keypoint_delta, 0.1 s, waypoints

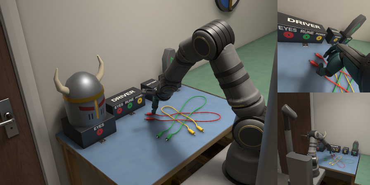R 19 610 1062, -29 96 2, 6 0 100, 13, tips 14 21 91, 15 57 92, 5 36 63. Base. Camera 655, -3 44 90, 100 7 0

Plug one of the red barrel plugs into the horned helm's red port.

R499510500503500504501500496t500501500i500500500m500500500 B500500499
